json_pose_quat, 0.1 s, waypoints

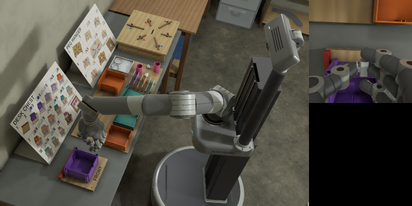R 641 156 123, 1 0 -100, -96 28 -1, 15, tips 0 -17 175, 30 9 175, 0 21 179, -30 10 175. Base. Camera 458 1107 1608, -6 -63 -77, -100 -3 9
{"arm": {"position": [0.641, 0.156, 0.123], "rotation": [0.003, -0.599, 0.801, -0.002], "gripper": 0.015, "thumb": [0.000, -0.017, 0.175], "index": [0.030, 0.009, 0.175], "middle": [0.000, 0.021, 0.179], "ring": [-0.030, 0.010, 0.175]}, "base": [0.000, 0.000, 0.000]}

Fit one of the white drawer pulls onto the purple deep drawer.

{"arm": {"position": [0.618, 0.249, 0.139], "rotation": [0.001, -0.599, 0.801, -0.001], "gripper": 0.001, "thumb": [0.000, -0.015, 0.175], "index": [0.030, 0.013, 0.177], "middle": [0.000, 0.011, 0.176], "ring": [-0.030, 0.014, 0.177]}, "base": [0.000, 0.000, -0.001]}
